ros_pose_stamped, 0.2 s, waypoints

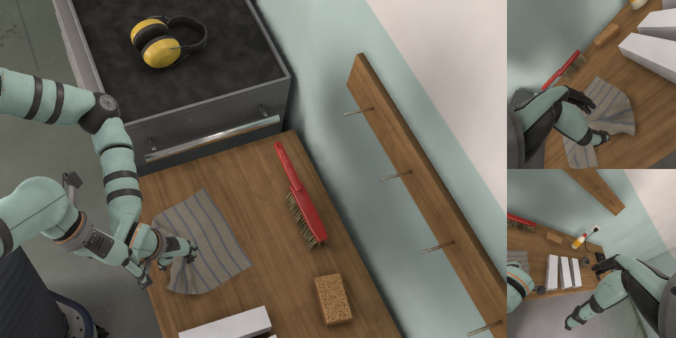R 461 79 1214, 0 0 -100, 100 0 0, 81, tips 13 -10 103, 18 89 104, 3 90 105. L 486 230 898, -5 -6 -100, -66 -75 7, 44, tips 13 -11 105, 18 -68 105, 3 -68 105. Camera 760 -220 2244, -13 48 -87, 92 38 7
right_pose: {position: {x: 0.4609, y: 0.0794, z: 1.2140}, orientation: {x: -0.707, y: -0.708, z: 0.001, w: 0.001}}
right_gripper: {position: 0.0806}
right_thumb: {thumb_x: 0.0126, thumb_y: -0.0103, thumb_z: 0.1033}
right_index: {index_x: 0.0178, index_y: 0.0890, index_z: 0.1043}
right_middle: {middle_x: 0.0034, middle_y: 0.0896, middle_z: 0.1053}
left_pose: {position: {x: 0.4864, y: 0.2300, z: 0.8976}, orientation: {x: 0.934, y: -0.355, z: -0.013, w: 0.035}}
left_gripper: {position: 0.0442}
left_thumb: {thumb_x: 0.0126, thumb_y: -0.0109, thumb_z: 0.1045}
left_index: {index_x: 0.0180, index_y: -0.0679, index_z: 0.1053}
left_middle: {middle_x: 0.0035, middle_y: -0.0676, middle_z: 0.1054}

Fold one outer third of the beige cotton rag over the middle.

right_pose: {position: {x: 0.4605, y: 0.0797, z: 1.2141}, orientation: {x: -0.707, y: -0.708, z: 0.001, w: 0.001}}
left_pose: {position: {x: 0.4884, y: 0.2076, z: 0.8968}, orientation: {x: 0.932, y: -0.363, z: 0.004, w: -0.005}}
left_gripper: {position: 0.0439}
left_thumb: {thumb_x: 0.0127, thumb_y: -0.0109, thumb_z: 0.1049}
left_middle: {middle_x: 0.0038, middle_y: -0.0680, middle_z: 0.1056}
